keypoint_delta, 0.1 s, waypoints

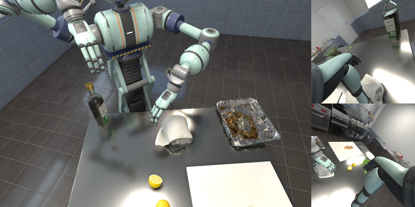R -234 377 588, 0 100 0, 49 0 -87, 96, tips 15 -12 123, 21 106 124, 4 106 125, -13 107 122. L -1 702 605, 1 100 0, 73 0 69, 96, tips 15 23 117, 21 -117 118, 4 -117 119, -12 -118 115. Camera 842, -4 72 69, 100 5 0

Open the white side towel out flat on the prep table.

R500501500 L483511496533496453496500504t500487507i500514508m500516507r500515507
